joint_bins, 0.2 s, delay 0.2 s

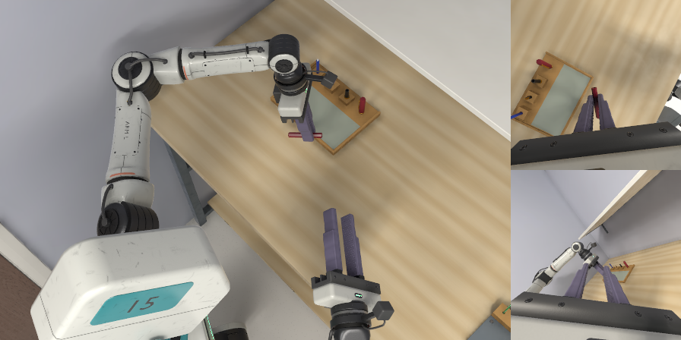R joints 121 29 -124 120 -68 -28 -140, 429 134 254, 24 97 0, 69 -17 -71, 36. L joints 123 74 -117 92 106 -85 -11, 466 425 79, 13 -18 -98, -47 -88 10, 11. Torso joints 212. Camera 229 -317 1404, 6 46 -89, 96 -28 -8

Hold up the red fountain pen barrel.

128 128 128 128 128 128 128 72 133 135 135 143 132 134 177 0 128
